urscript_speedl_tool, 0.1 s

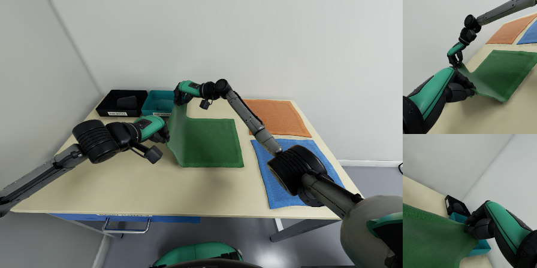R -99 374 538, -51 83 23, -75 -56 36, 0, tips 14 38 125, 21 53 127, 2 52 126, -13 48 122, -28 49 110. L -120 366 310, 9 96 26, -36 28 -89, 0, tips 14 -47 124, 23 -54 127, 2 -49 126, -12 -47 121, -28 -49 109. Base. Head -8 42. Camera 1329, 1 73 68, 100 -1 0

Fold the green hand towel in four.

speedl(in_tool([0.046, 0.014, 0.117, 0.09, -0.05, 0.02]), a=5) # right
rq_move(255) # right
set_thumb([0.000, 0.000, 0.000]) # right
set_index([0.000, 0.000, 0.000]) # right
set_middle([0.000, 0.000, 0.000]) # right
set_ring([0.000, 0.000, 0.000]) # right
set_little([0.000, 0.000, 0.000]) # right
speedl(in_tool([-0.091, 0.054, 0.082, -0.07, -0.02, -0.09]), a=5) # left
rq_move(254) # left
set_thumb([0.000, 0.000, 0.000]) # left
set_index([0.000, 0.000, 0.000]) # left
set_middle([0.000, 0.000, 0.000]) # left
set_ring([0.000, 0.000, 0.000]) # left
set_little([0.000, 0.000, 0.000]) # left
set_base([0.000, 0.000, 0.00])
set_head([0.00, 0.00])
